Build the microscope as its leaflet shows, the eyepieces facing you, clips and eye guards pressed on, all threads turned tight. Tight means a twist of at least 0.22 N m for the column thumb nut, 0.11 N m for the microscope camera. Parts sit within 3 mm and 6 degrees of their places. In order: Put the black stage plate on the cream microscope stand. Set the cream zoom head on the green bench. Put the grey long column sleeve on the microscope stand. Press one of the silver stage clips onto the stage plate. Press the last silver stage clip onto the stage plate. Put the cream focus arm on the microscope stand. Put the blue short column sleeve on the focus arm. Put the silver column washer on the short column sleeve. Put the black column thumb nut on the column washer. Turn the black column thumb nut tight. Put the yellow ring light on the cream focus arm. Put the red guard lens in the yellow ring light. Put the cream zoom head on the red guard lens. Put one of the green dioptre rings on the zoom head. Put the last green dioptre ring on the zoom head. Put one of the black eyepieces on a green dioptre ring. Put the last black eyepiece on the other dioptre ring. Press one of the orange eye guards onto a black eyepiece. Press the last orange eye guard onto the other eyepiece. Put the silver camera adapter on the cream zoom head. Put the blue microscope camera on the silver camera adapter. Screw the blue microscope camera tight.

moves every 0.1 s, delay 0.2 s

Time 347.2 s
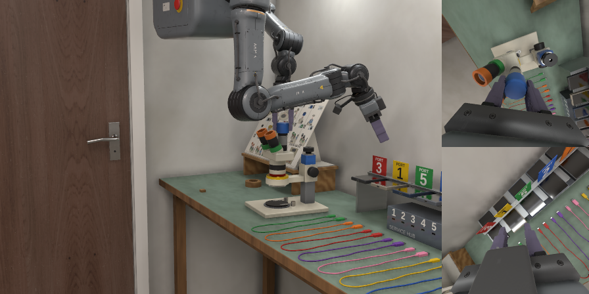C509 R631561673549587511492517402038e525531627 L558562721500600500599500484042e542459783

R513485537500485488500
R511485537500485489500
R508485537501485489500
R505485537501485489500
R503485537500485489500
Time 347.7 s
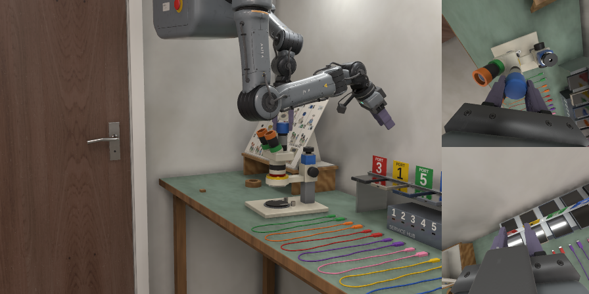C509 R639553693562574526524514404038e532531629 L558562721500600500599500484042e542459783

R501486536500485489500
R498488536501484489500
R496488536501484490500
R494488535501484490500
R491489533501484490500
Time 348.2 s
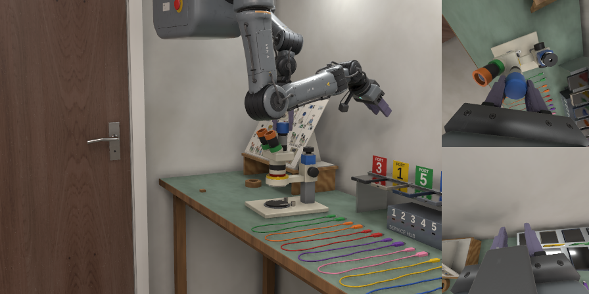C509 R641545714565560546553506416038e537531632 L558562721500600500599500484042e542459783

R488491532500484491500
R487493531500484491500
R485493531501483491500
R482495529501483491500
R481497526500483492500
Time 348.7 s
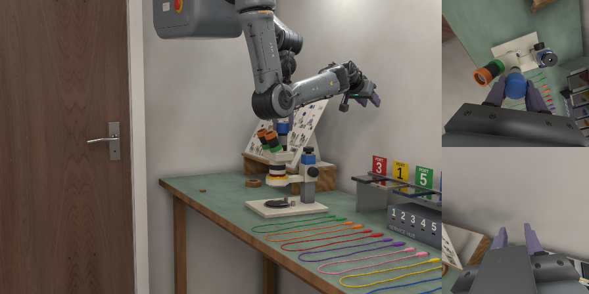C509 R635540733558549565576494436038e542530633 L558562721500600500599500484042e542459783

R479498524500483493500
R478500522500482493500
R475502520500482493500
R474504516500482494500
R473506513500482494500
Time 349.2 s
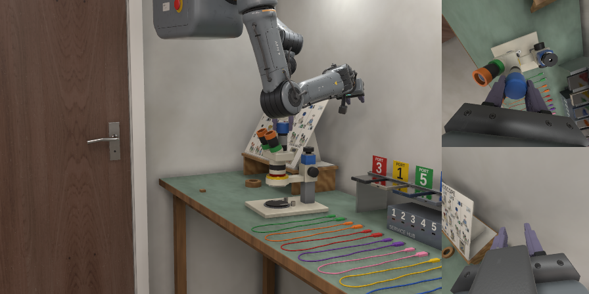C509 R624538747540541582591482464038e548529633 L558562721500600500599500484042e542459783

R473507510500482495500
R472510506500482496500
R472510503500481496500
R471513499499481497500
R472514495498481498500
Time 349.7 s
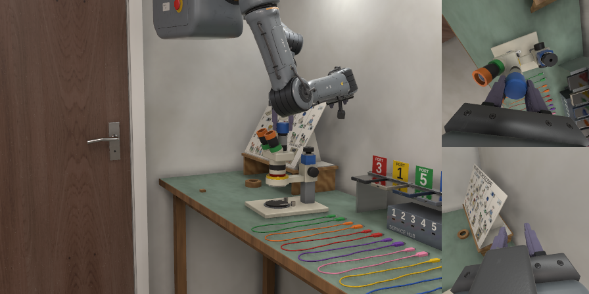C509 R609542754515537592596471496038e554527631 L558562721500600500599500484042e542459783

R472516490498481499500
R473516485498481500500
R474517479497481501500
R476517474497482502500
R478517468496482504500
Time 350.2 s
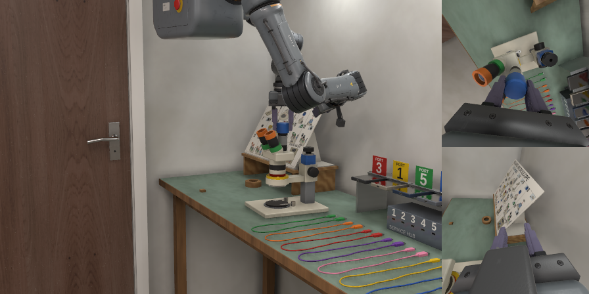C509 R594550750483540590590468531038e562523627 L558562721500600500599500484042e542459784

R480517463496482505500
R483514457496483507500e523483486
R486511451495484509500e530475480
R492508447494486510500e531471479
R495504449494488510500e528471481
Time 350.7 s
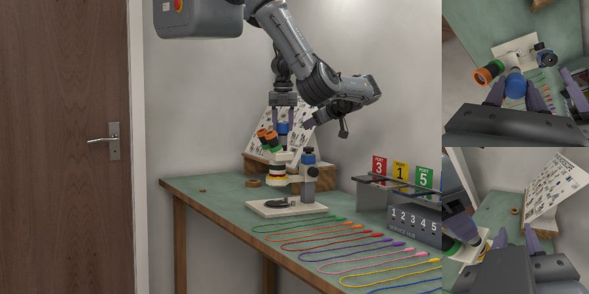C509 R581559731451543576576478561038e572517621 L558562721500600500599500484042e542459784

R495501459495492509500e521476486
R495501472496495507500e513484492
R488505490497497505500e507493498
R481510505499498503500e502500503
R477512515e497506507
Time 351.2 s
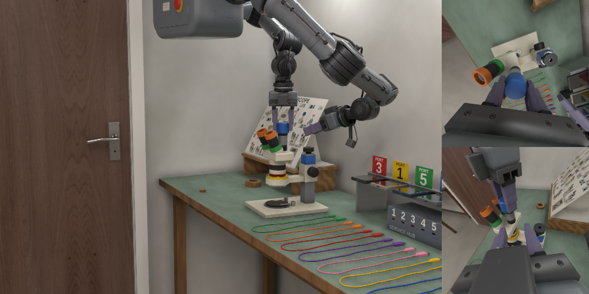C509 R578561707431539561565497576038e584503612 L558562720500600500599500484042e542459783

R477512519
R480510516
R485507512
R492504506
hold
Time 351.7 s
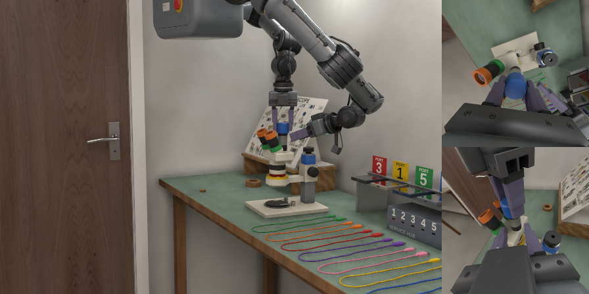C509 R566567714429537559564499577038e582507615 L558562721500600500599500484042e542459784

hold
R501500500
R499501501
R492505507
R485510513
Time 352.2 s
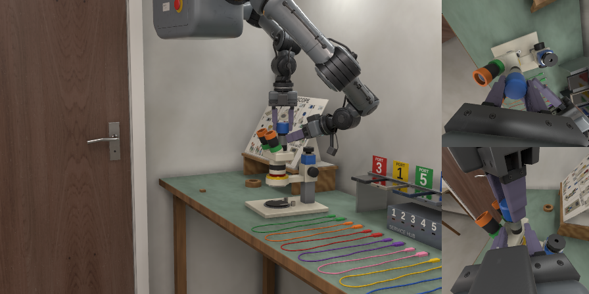C509 R564568715429538559564499577038e582508616 L558562721500600500599500484042e542459783

R483510514
R486508511500499500500
R492504506
hold
hold
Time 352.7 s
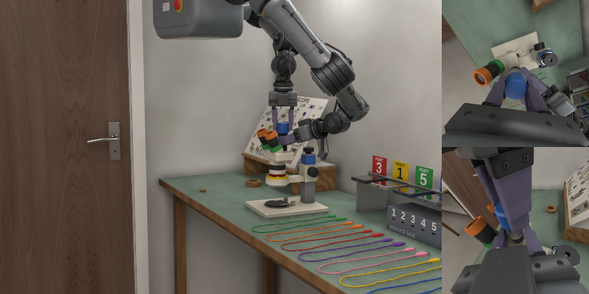C509 R557572721428537559563499578038e579511620 L558562721500600500599500484042e542459784

hold
hold
R500500500500500500462
hold
hold
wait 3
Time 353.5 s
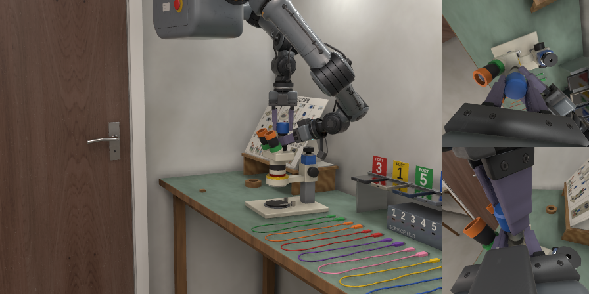C509 R557572721428537558563500578031e579511621 L558562721500600501599500484042e542459784

hold
hold
L500500500500522500500
L500500500500545500500
L500500500500552500500
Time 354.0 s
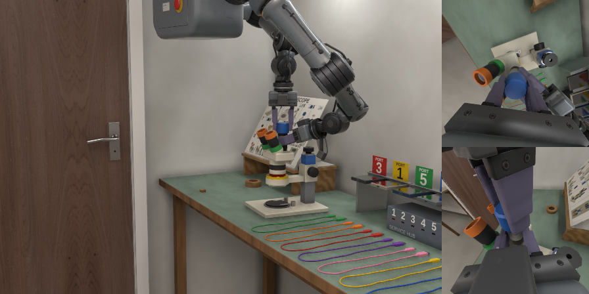C509 R557572721428537558563499578031e579511621 L558562721500600501599500484042e542459783

L500500500500552500500e505484493
L500500500500552500500
L500500499500552500500e506481489
L500500499500552500500
L500500499500552500500
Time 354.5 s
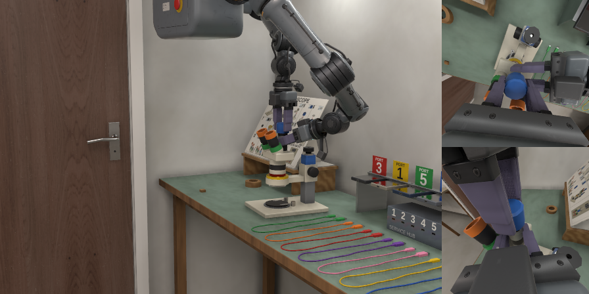C509 R557572721428537558563500578031e579511621 L558562721500600500546500411042e544452780

L500500499500552500500
L500500499500552500500e503490492
L500500499500552500500e501496497
L501500499500552500500e500500500
L500500499500553500500e500499500
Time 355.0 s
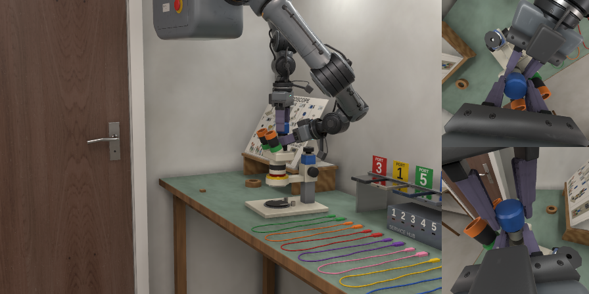C509 R557572721428537558563499578031e579511621 L558562721500600501450501413042e547443775

L500500499499552500500e500500500
L500500499500552500500e500499500
L500500499500549500500e499504503
L500500499499530500500
L500500499499510500500
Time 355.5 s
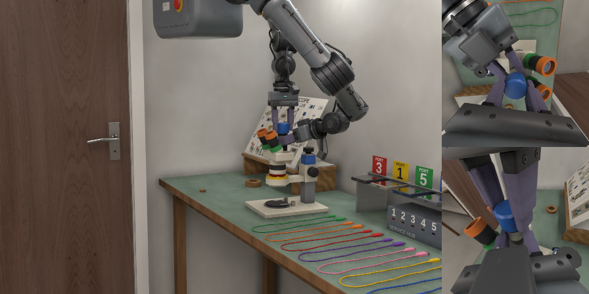C509 R557572721428538558563499578031e579511621 L558562721501600501400501495042e547442774

hold
hold
L500501499499500500510
hold
hold
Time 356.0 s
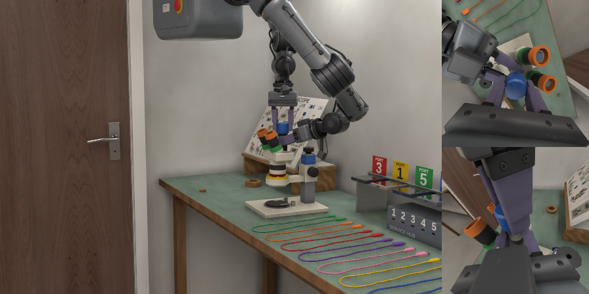C509 R557572721428537558563499578031e579512620 L558562721501600501402501522042e547443775

L500500499500499500500
L500500500500487500500
L500500500500465500500
L500500501500450500500
L501500501500446500500
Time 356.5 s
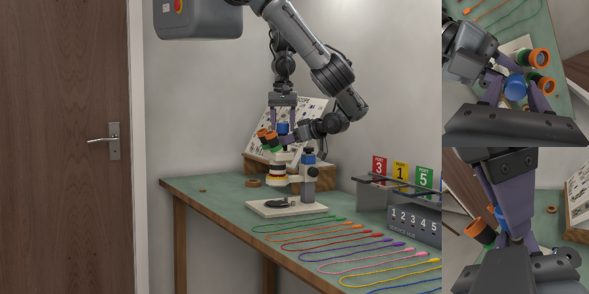C509 R557572721428538558563499578031e579512621 L558562720501600500401501515052e547444775

L501500501500446500500
L500500500500446500500
L500500500500446499500
L501500500500446499500
L500500501499446500500
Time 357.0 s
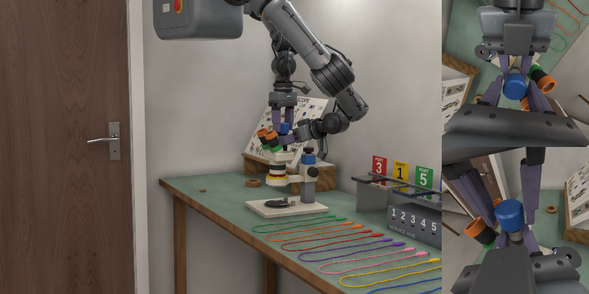C509 R557572721428538558563499578031e579512620 L558562721500600500434500425052e544454781

L500500501499446500500e495512504
L500500500500446500500
L501500499500446500500e497509502
L500500500500446500500e500503499
L501499500500446500500e499503501
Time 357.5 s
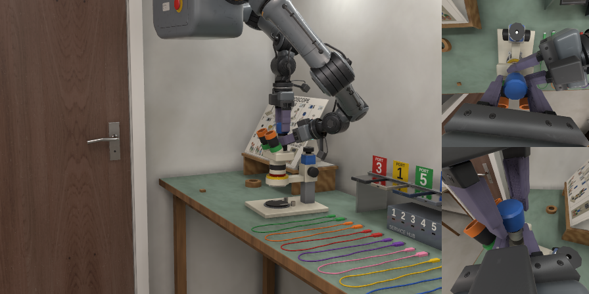C509 R557572721428537558563499578031e579511621 L558562720501600500531500405052e541462785

L500500500500446500500e500499501
L500501501500446500500e499501502
L500500501500446500500e500499501
L500500500500446500500e500501500
L500500500500446500500e501497500
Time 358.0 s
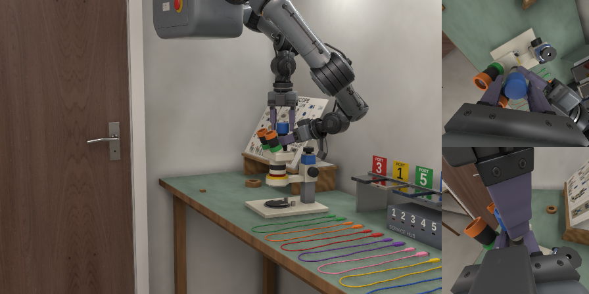C509 R557572721428537558563499578031e579511621 L558562721501600500598499478052e540464785

L500500500499445500500e500499500
L501499500499446500500e500499500
L500500500500446500500e500499501
L500500500500446500500
L500500500499446500500e495512503
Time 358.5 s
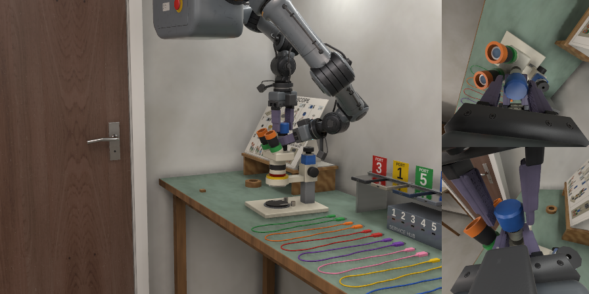C509 R557572721428538558563499578031e579511621 L558562720501600500568500573052e540463785

L500500501499458500500
L501500501500480500500
hold
hold
hold
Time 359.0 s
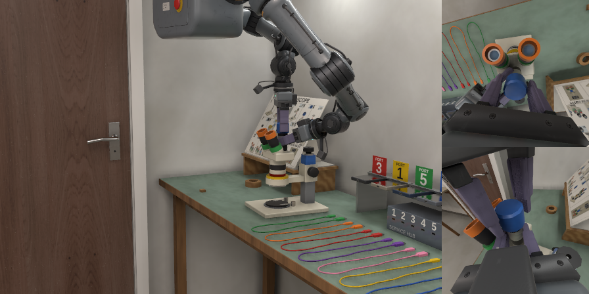C509 R557572721428538558563499578031e579511621 L558562721501600500495500600052e539467786

L500500500500500500460
L500500500500500500460
L500500500500500500460
hold
L500500499500500500490
L500500499500500500490
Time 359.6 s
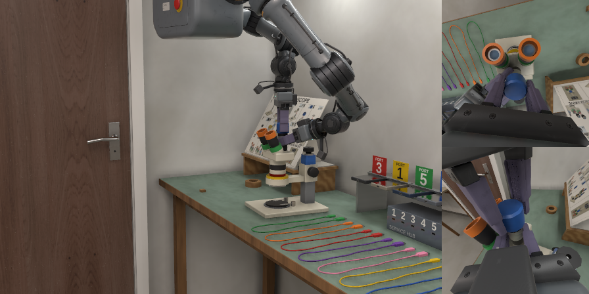C509 R557572721428537558563499578031e579511621 L558562721501600500495500600043e539467786

L500500499500512500490
L500500499500532500500
L500500499500545500500e505487497
L500500499500550500500
L500500499500550500500
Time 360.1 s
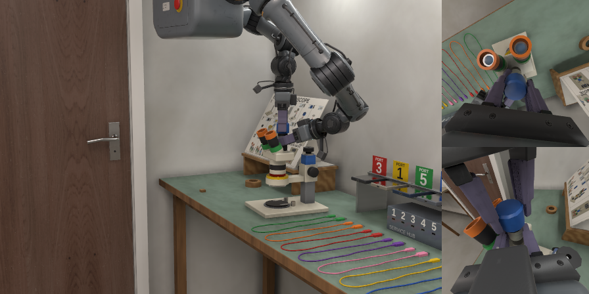C509 R557572721428537558563499578031e579511621 L558562721500600501526499597043e540466785

L500500499500550500500e505485497
L500500499500543500500
L500500499499529500500
L500500499499520500500
L500500499500517500500
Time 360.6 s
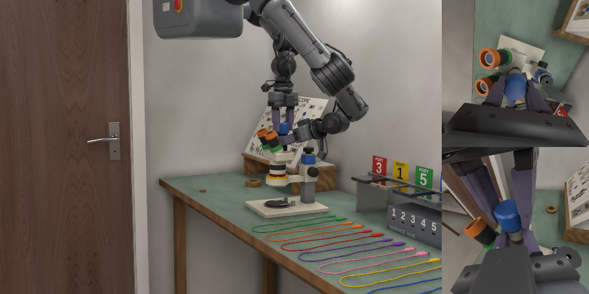C509 R557572721428538558563499578031e579511621 L558562721500600501590499543043e542458783

L500500499500517500500
L500500499499517500500e502492498
L500499499499524500500
L500499499500537500500
L500500499500546500500
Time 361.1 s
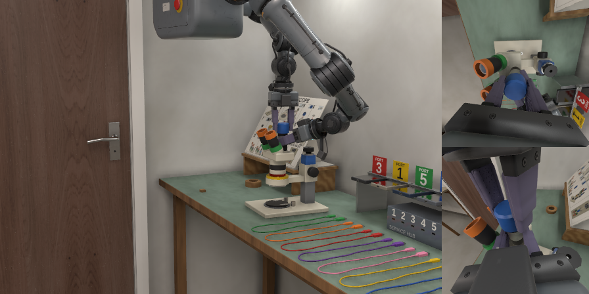C509 R557572721428538558563499578031e579511621 L558562721500600501600500509043e543455782

L500500499499550500500e504484492
L499499499499543500500
L499499499500529500500
L499499499500519500500
L500499499499516500500
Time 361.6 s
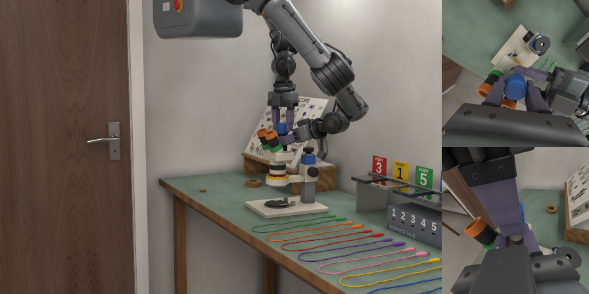C509 R557572721428538558563499578031e579511621 L558562721501600501576500435043e546448778

L500499499499516500500
L500499499499517500500
L499499499499524500500e502491493
L499499499500537501500e501494498
L499499499500539501500
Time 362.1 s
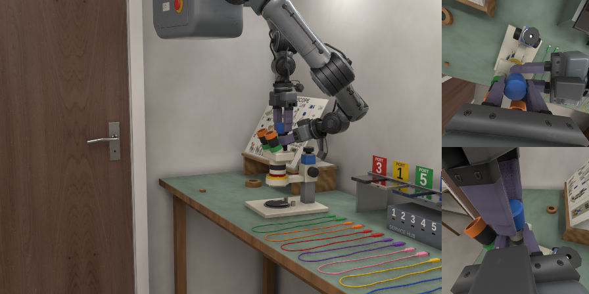C509 R557572721428538558563499578031e579511621 L558562721501600501550500413043e546445776

L499499499499529501500
L499499499499520501500
L499499499499516500500e499500503
L499499499499516500500e498506506
L499499499500516501500e498507506
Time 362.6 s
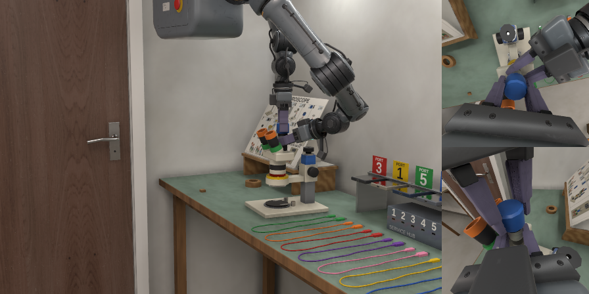C509 R557572721428538558563499578031e579511621 L558562721501600501496501400043e547442774

L499499499500524501500
L499499499499538501500e500499499
L499499499500547501500
L499499499500549501500e500501500
L499499499500538501500
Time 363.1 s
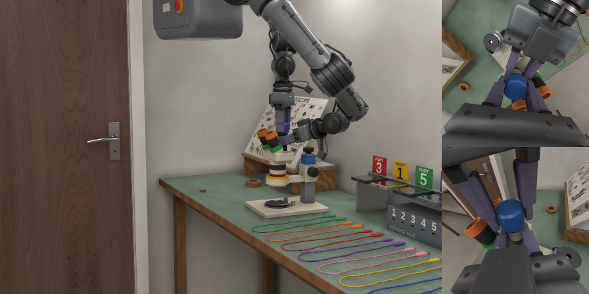C509 R557572721428538558563499578031e579512620 L558562721501600501446501416043e547443775

L499499499499518501500
hold
hold
L499499499499518500500e499501503
L499499499500536501500e499502504
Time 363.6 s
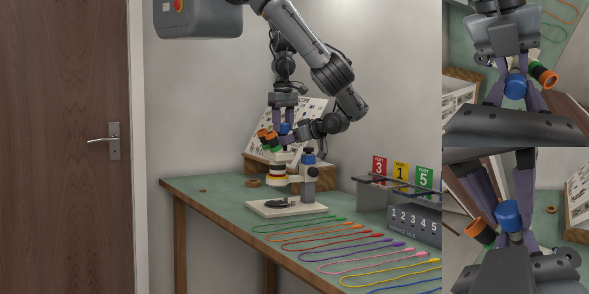C509 R557572721428537558563499578031e579511621 L558562721501600501415501447043e547443774

L499499499500541501500
L499499499500542501500e499502503
L499499499500543501500
L499499500500542501500e499503503
L499499499500542501500
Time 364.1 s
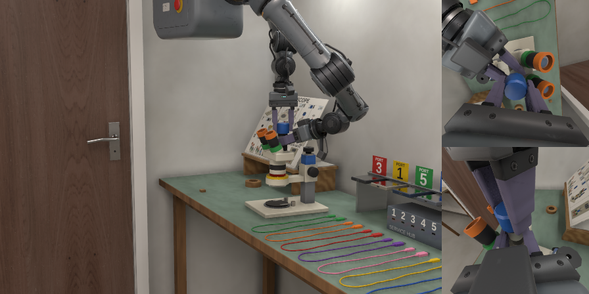C509 R557572721428537558563499578031e579511621 L558562721501600501401501511043e547443774

L499499500499539501500
L499499500499524500500
L499499499500509500500
hold
hold
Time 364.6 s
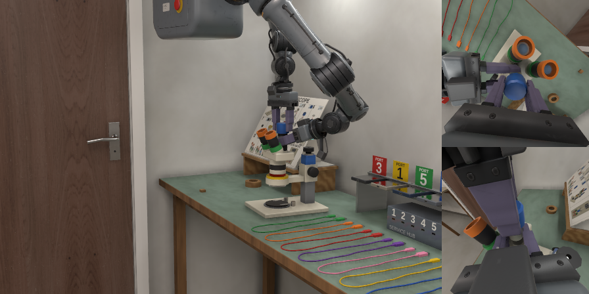C509 R557572721428538558563499578031e579511621 L558562721501600500426501567043e547441773

L500499500499499501510
hold
hold
hold
L500500501500496500500
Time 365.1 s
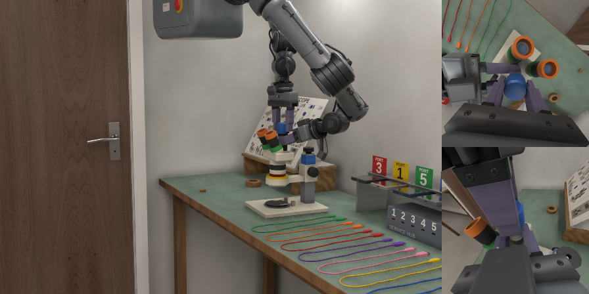C509 R557572721428537558563499578031e579511621 L558562720501600500426500568050e547441773

L500500501500478500500
L500500500500459500500
L501500500500450500500
L500500500500448500500
L500500501500449500500
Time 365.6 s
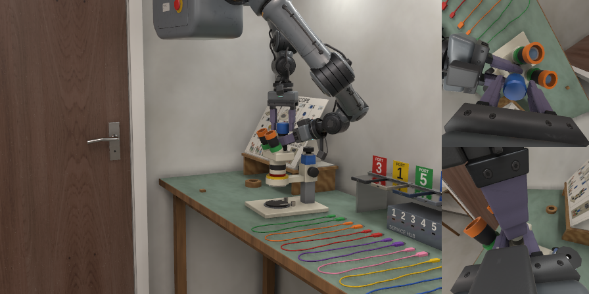C509 R557572721428537558563499578031e579511621 L558562720500600500405500531053e547444775

L501500501500449499500
L501500500500449499500
L500500500500449500500
L500500500499449500500
L500500500499449500500
